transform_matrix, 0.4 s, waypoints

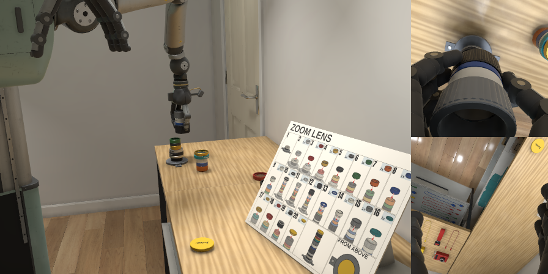R 515 45 1348, 0 0 -100, 0 100 0, 126, tips 0 -75 145, 23 74 147, 0 74 147, -23 74 147. L -108 706 1005, 0 0 -100, 96 -29 0, 52, tips 0 32 145, 23 -27 146, 0 -37 147, -23 -31 147. Base. Camera 1231 -270 1363, -75 61 -24, 64 77 -5
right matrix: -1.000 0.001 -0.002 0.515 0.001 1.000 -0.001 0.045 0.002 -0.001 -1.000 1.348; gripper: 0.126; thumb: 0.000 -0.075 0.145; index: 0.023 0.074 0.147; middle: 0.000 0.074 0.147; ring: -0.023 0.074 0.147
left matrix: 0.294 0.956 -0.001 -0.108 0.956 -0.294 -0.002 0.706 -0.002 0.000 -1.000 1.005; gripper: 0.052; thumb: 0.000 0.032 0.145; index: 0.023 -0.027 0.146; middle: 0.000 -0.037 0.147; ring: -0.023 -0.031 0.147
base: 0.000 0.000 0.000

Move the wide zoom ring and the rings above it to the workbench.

right matrix: -1.000 0.001 -0.003 0.515 0.001 1.000 -0.002 0.045 0.003 -0.002 -1.000 1.348
left matrix: 0.294 0.956 -0.009 -0.052 0.956 -0.294 0.001 0.787 -0.001 -0.009 -1.000 1.001; gripper: 0.037; thumb: 0.000 0.015 0.141; index: 0.023 -0.022 0.145; middle: 0.000 -0.024 0.145; ring: -0.023 -0.020 0.145
